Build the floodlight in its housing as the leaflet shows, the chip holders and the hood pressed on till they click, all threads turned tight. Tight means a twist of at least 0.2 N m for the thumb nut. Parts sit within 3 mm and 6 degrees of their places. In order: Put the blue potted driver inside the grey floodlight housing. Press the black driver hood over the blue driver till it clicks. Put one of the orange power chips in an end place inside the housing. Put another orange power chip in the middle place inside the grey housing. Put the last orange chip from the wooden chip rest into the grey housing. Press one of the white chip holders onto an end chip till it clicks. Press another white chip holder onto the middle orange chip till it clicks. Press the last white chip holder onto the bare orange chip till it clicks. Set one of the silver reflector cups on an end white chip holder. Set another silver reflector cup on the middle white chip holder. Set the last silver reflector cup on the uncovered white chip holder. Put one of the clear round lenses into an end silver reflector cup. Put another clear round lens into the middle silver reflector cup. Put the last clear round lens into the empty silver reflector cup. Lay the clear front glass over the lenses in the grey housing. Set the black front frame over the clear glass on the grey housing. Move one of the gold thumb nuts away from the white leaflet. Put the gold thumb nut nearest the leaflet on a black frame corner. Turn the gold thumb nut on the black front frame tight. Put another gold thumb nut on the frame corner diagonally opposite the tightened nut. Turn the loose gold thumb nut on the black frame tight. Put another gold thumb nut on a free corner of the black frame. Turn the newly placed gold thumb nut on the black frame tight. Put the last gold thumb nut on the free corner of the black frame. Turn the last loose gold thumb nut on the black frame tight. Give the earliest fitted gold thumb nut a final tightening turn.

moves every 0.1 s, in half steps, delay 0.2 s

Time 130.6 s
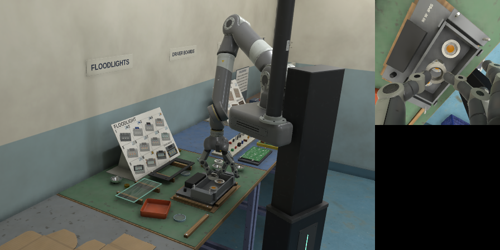C518 R541680638500600500600500501023t500476676i530594676m500522679r470600675e559524680

hold
R501516502500500496500
R499534503502500490500
R496544502501500488500
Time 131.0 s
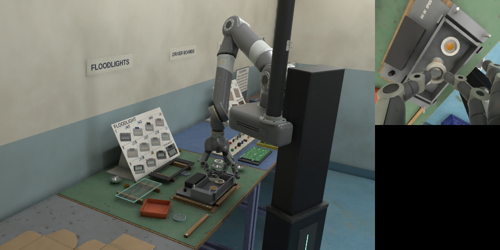C518 R542681637501600500600499501023t500476676i530594676m500522679r470600675e559525681

R496544500500500491500e462542499
R497532499500500496500e479536503
R500520500e491524504
R503510501e500514504
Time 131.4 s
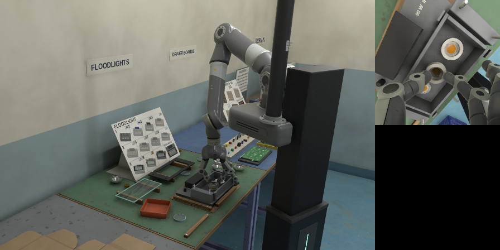C518 R541690637508600501600492501023t500476676i530594676m500522679r470600675e550533680

R504504500e507508506
R504502500500500504500
R504504500501500506500
R504504500501500506500
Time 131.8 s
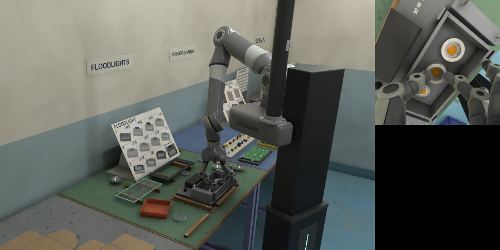C518 R541692637508600501600492501023t500476676i530594676m500522679r470600675e549536681

R503506501500500504500
hold
hold
R500504500
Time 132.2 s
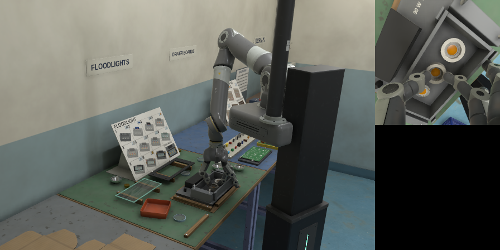C518 R542692637503600501600497501022t500476676i530594676m500522678r470600675e554538685

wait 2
R500506500500492500500
R498508501500488500500
R500508500500506500500
R503510501500520500500
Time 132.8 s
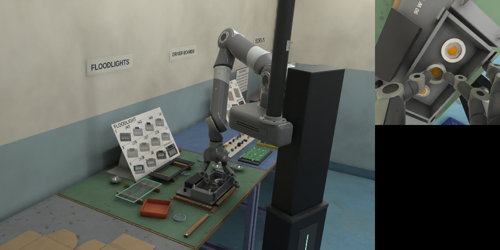C518 R542692637503600501600497504022t500476676i530594676m500522678r470600675e554538685

R503514501499510498500
R502518499499496498500
R502524499500494500500
R503528501500496500500
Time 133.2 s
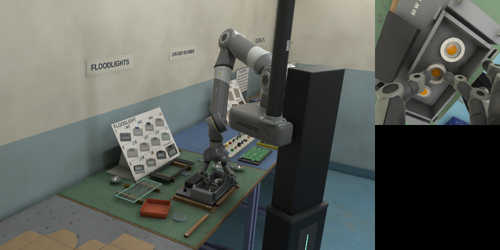C518 R542693637503600500600497498022t500476675i530595676m500522678r470600675e555539685

R503530501
R503532501
hold
hold
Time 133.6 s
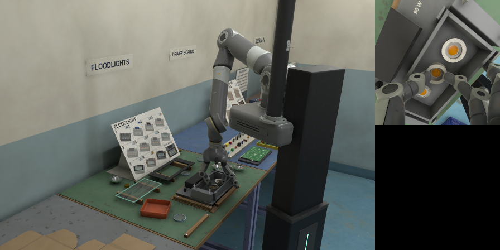C518 R541693637504600501600496501022t500477675i530595676m500522678r470600675e554539684

R504524500
R504514500
R504508500
R504502500
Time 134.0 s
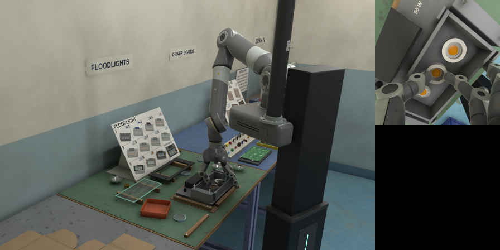C518 R541693637504600501600496501023t500477675i530595676m500523678r470600675e553539684

R503498501
R502496499
R502494499
hold
R500496500
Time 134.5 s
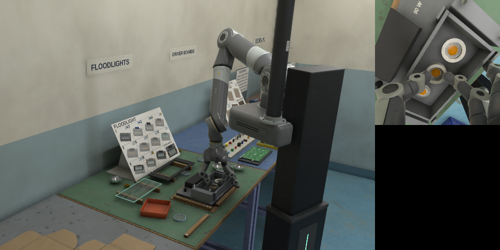C518 R542693637503600501600497501022t500476675i530595676m500522679r470600675e554538684

hold
Rt500512496m500481493
Rt500509498i500508497m500486495r500506496
Rt500502499i500516492m500496498r500517489
Rt500497500i500522487m500503499r500519487
Rt500496500i500520486m500504499r500516489
Rt500495500i500515488m500505500r500512490
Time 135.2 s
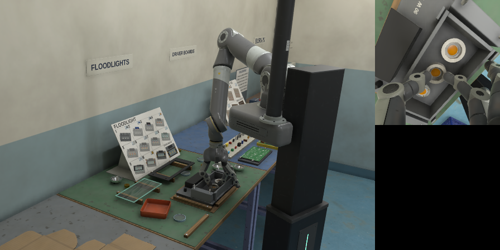C518 R542692637503600501600497501022t500476676i530602673m500522679r470605672e554538684

Rt500497500i500510492
Rt500499500m500501500
R500500500
R500492500
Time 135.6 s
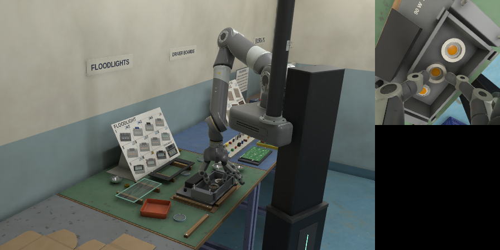C518 R542692637503600501600497501030t500472676i530622659m500525678r470622659e554538684

R500484500
R500472500
R501462502t500498500m500502500e512458488
R503456516e522444486
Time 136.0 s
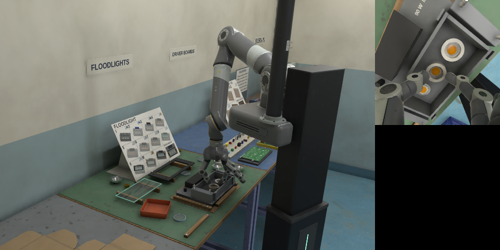C518 R542690637503600501600497501030t500472676i530625657m500525678r470624657e554535683

R508456538500502500500e526432480
R511466569499504503500e534432478
R516480594e533442481
R519492610500504500500e520456480
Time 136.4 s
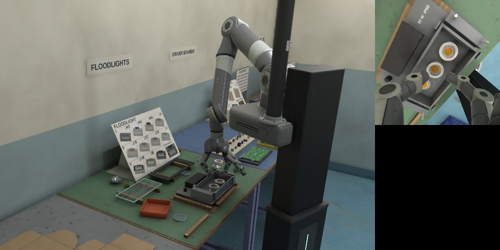C518 R542681641503600501600497501033t500470676i530625657m500527678r470624657e558523680

R517500611500504500500e500470480
R512502585500504500500e488484483
R507502554e484492488
R507504541e477498488
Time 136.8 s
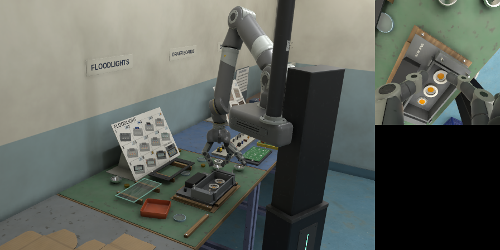C518 R546679663502600500600498497034t500470676i530625657m500527678r470624657e563513676

R508504538500502500500e467498484
R506504539e447500475
R505506541e418506460
R506506552502502499500e410516455
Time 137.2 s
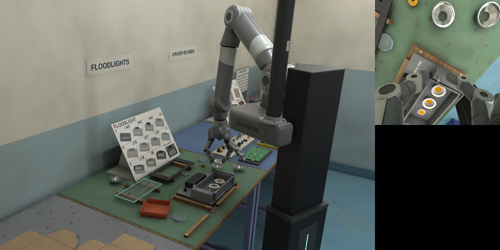C518 R548679674502600500600498496034t500470676i530625657m500527678r470624657e558512673

R507504560e427522465
R512506565500502500500
R515510579500504500500
R516514600501504502500
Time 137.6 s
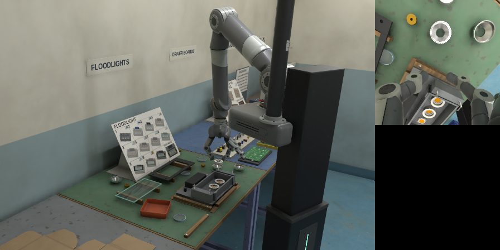C518 R549680685502600500600499494034t500470676i530625657m500527678r470624657e541515665

R517518611501504502500
R520518614500506500500
R517516602
R514512586503504501500
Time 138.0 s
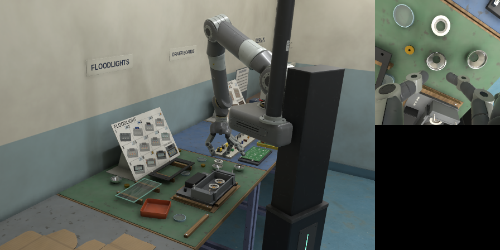C518 R552684706501600500600499492034t500470676i530625657m500527678r470624657e536525667

R511508563
R505506541501502502500
R502504523
R501502508
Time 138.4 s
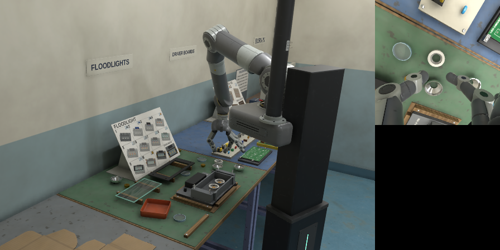C518 R555686725501600500599499489034t500470676i530625657m500527678r470624657e537535673

hold
R500498500
hold
R500500500
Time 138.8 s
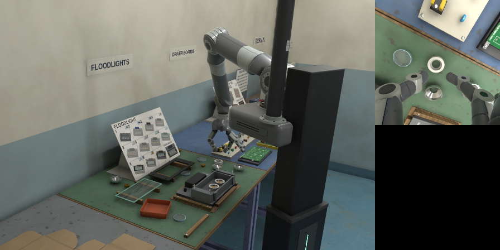C518 R556687728500600500599500488034t500470676i530625657m500527678r470624657e538537674

R500504500
R499516498
R499532498
R499540498502500499500
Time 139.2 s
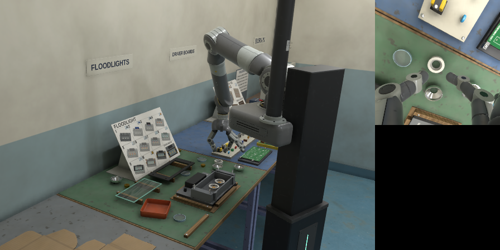C518 R556688728500600500599500488034t500470676i530625657m500527678r470624657e538537674

R499542498
R499536498
R500528500
R500522500
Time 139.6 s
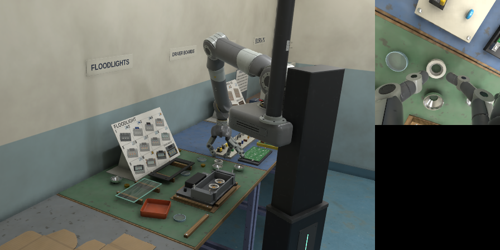C518 R555696727500600500599500488034t500470676i530625657m500527678r470624657e538543676

R500516500
hold
hold
Rt500505500m500496500
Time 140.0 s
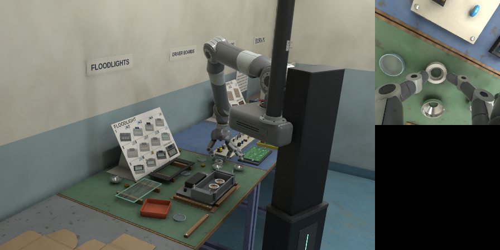C518 R555700728500600500599500488034t500470676i530625657m500527678r470624657e538547678

hold
Rm500496500
Rt500505500m500496500
Rt500505500m500495500
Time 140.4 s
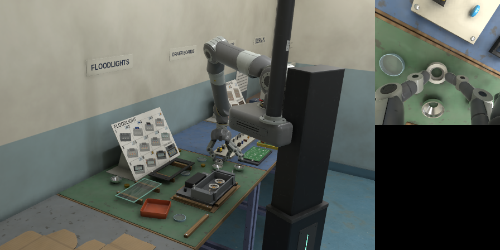C518 R555700728500600500599500488028t500473676i530625657m500525678r470624657e538547678

Rt500505500
Rt500505500m500501500
Rt500502499i500499501m500496499r500500501
Rt500506497i500495505m500489496r500497503
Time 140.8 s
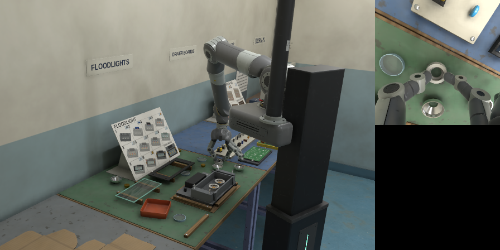C518 R556700728500600500599500488022t500477676i530625657m500522678r470624657e538547678

Rt500510496i500493506m500482494r500493506
Rt500511496i500493506m500481493r500493506
Ri500492506r500492506
Ri500492506r500492506
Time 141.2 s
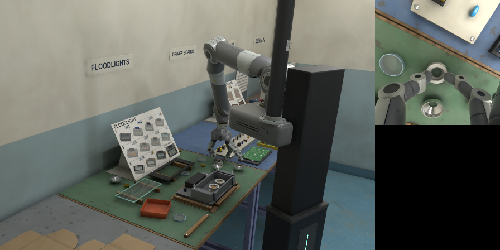C518 R556700728500600500599500488022t500477676i530620661m500523678r470621660e538547678

Ri500492506r500492506
Ri500492505r500492505
R498498501i500492505r500492505
R498488501i500493504r500492505
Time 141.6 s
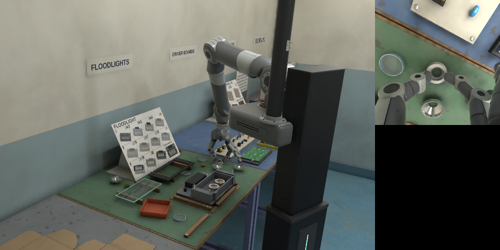C518 R556700728500600500599500488022t500477676i530611668m500523678r470612667e538547678

R499474498i500492504r500492505
R492464488500506500500i500493504r500492505
R482460475500510500500
R474458452500516500500i500495502
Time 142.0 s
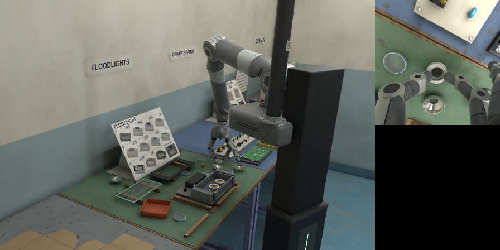C518 R555696727500600501599500487022t500477676i530602673m500523678r470602673e538545677

R471458430500520500500
R470460413500524500500
R469464402497526499500i500498501
R469468398497528499500
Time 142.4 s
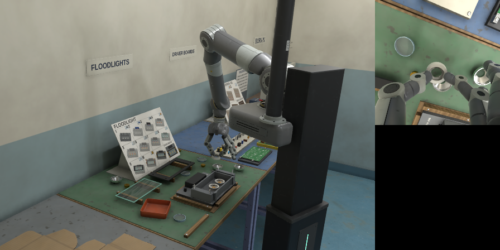C518 R549687715500600501597500474022t500477676i530596676m500523678r470598676e533534670

R469472396500528500500
R472478394500528500500
R476482392497528499500
R476484392497528499500
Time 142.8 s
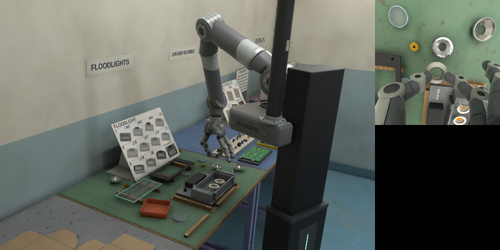C518 R543680692500600501589500454022t500477676i530595676m500523678r470598676e528522657

R476486392498526501500e483470446
R480490393500526500500
R481496390500528500500
R483500389498528501500
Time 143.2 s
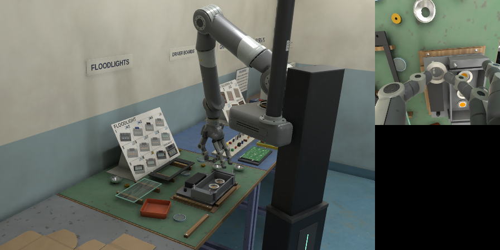C518 R538677669500600500577500436022t500477676i530594676m500523678r470598676e525513646

R486502390498528501500
R490506389500528500500
R492512394500526500500
R494514408500524500500
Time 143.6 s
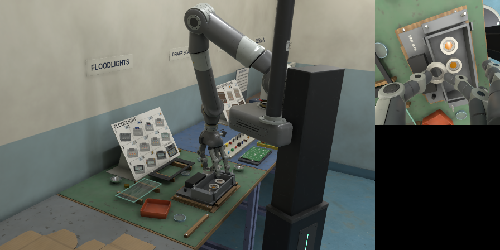C518 R534677644500600501562500421022t500477676i530594676m500523678r470598676e516513627

R497514429497520499500
R500510452497514499500
R502508471498508501500
R500504485
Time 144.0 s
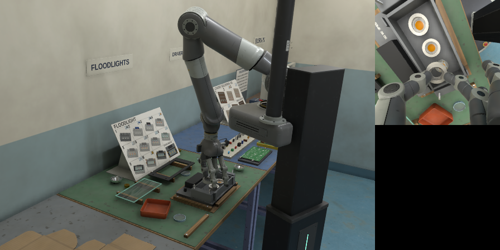C518 R533680626501600500547500412022t500477676i530594676m500523678r470598676e509516609

hold
R501500502500500500500
hold
hold
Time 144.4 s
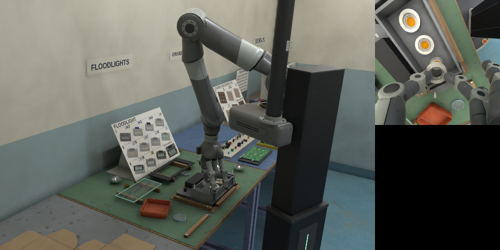C518 R533680623500600500545500411022t500477676i530594676m500523678r470598676e508517605

R500516500497500497500
R499532503492500493500
R496542506490500493500
R499542507491500495500
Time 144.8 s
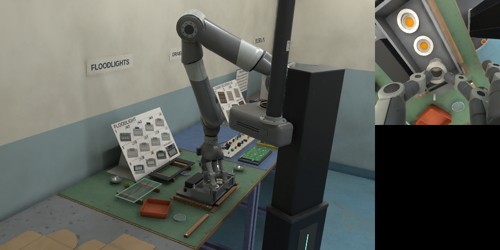C518 R534683623502600499545498411022t500477676i530594676m500523678r470598676e508519606

R501532502
R500520500
R501510497
R503504497
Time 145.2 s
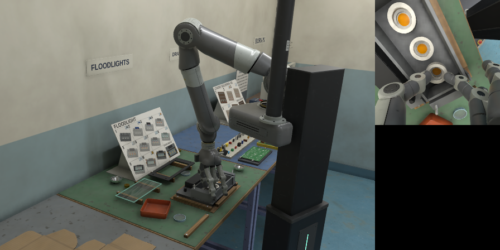C518 R533691624505600494545492411022t500477676i530594677m500523678r470598676e505526617

R503504497503500503500
R501504497506500504500
R501502497506500504500
R502504499505500502500
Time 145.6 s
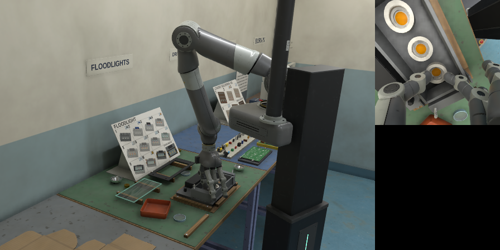C518 R534692623504600495545494411022t500477676i530594677m500523678r470598676e504529614

R500504500
hold
hold
R498504501500492500500
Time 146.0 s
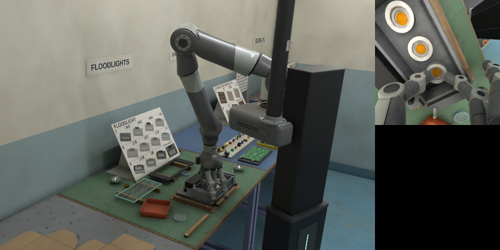C518 R534692623502600499545498411022t500477676i530594677m500523678r470598676e502531607

R498506501500488500500
R500508500500506500500
R504510498500522500500
R502512499498512501500
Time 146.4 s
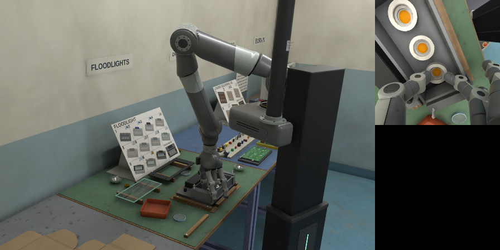C518 R533692623503600499548498412022t500477676i530594677m500523678r470598676e502531605

R500516500497494499500
R500520500499490498500
R500524500
R502528499
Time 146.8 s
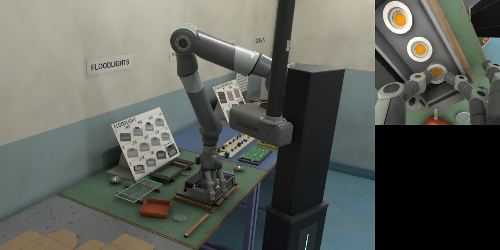C518 R534693623502600498543498410022t500478675i530594677m500523678r470598676e502531607

R502532499
hold
R501530497
R501522497
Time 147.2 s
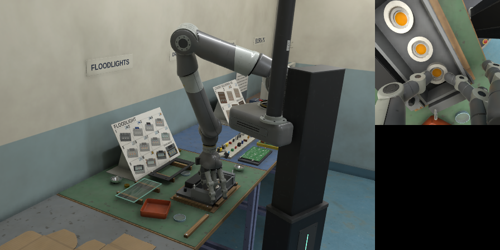C518 R533693623503600498544497410022t500478675i530594677m500524678r470598676e502531608

R501514497
R501506497
R502500499
R502496499
R500494500
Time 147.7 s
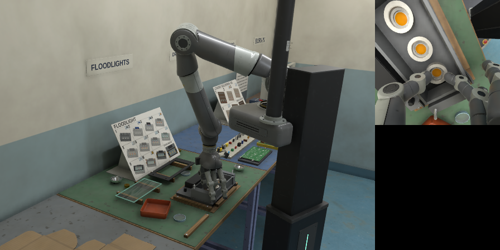C518 R534693623503600498544497410022t500477675i530594677m500523678r470598676e502531607

R500494500
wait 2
Rt500510496i500503498m500483493r500503498
Rt500504498i500515492m500491496r500512493
Rt500497500i500522487m500500499r500520487
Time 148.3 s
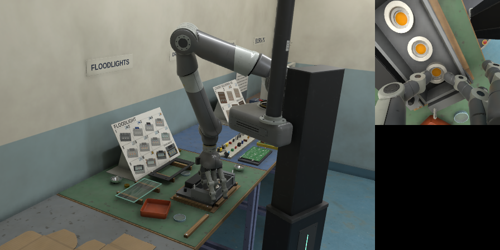C518 R534693623503600498545497411022t500477676i530594676m500522678r470598676e502531607

Rt500495500i500526483m500503500r500517489
Rt500494500r500514490
Rt500496500i500511491r500510491
Ri500504496m500502500
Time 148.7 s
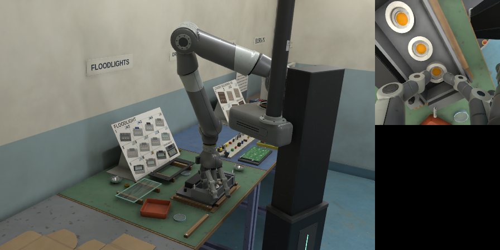C518 R534692623503600498545497411024t500475676i530618663m500523678r470616664e502530607

hold
R500496500
R500488500
R500478500r500501500
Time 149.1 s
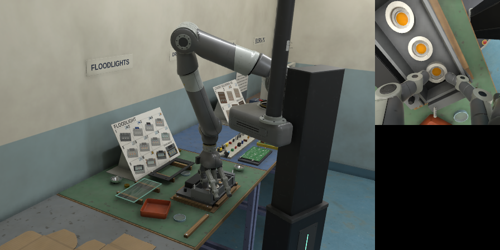C518 R534692623503600498545497411030t500472676i530624657m500525678r470624657e502530607

R502466499
R507460510t500495500m500506500
R518460529
R530464552m500505500
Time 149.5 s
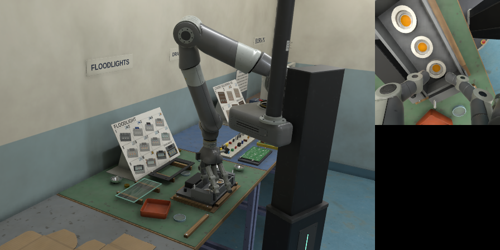C518 R534686623503600498545497411030t500472676i530624657m500526678r470626656e505524608

R545470576501500502500
R554476592
R558482599
R560488605
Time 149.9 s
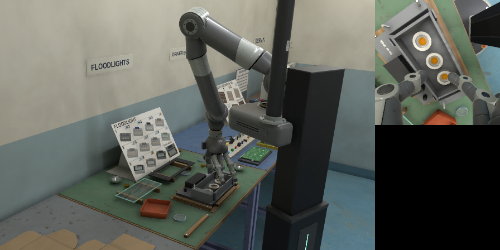C518 R541678636502600499545498411040t500467676i530624657m500531678r470625657e511516618

R562492604
R562496604
R561498602
R559504603503502501500
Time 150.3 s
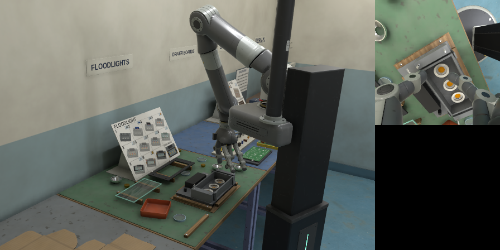C518 R554676659502600498545498411041t500467676i530624657m500531678r470625657e521514641

R559508603
R558514601
R559518603
R554522592
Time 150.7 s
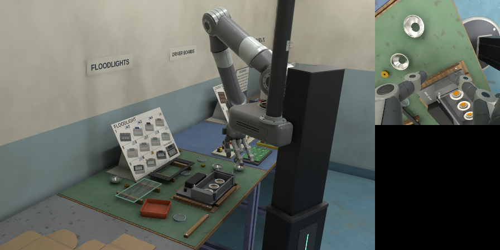C518 R568677682501600499544499410041t500467676i530624657m500531678r470625657e534516659

R542524575501500502500
R532522556
R521516537
R511510519
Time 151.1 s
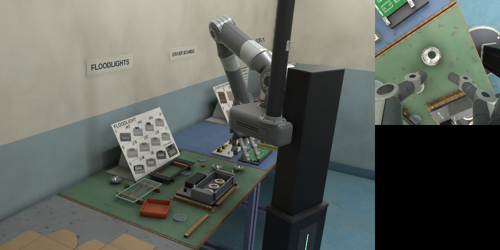C518 R578682701500600499544499410041t500467676i530624657m500531678r470625657e543524672

R503504507
hold
hold
hold
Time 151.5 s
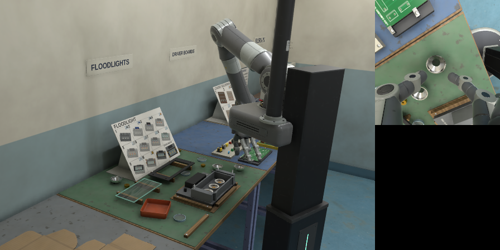C518 R581684704500600499544499410041t500467676i530624657m500531678r470625657e544528675

R500516500
R500532500503500501500
R498542501
R500542500
R498536501
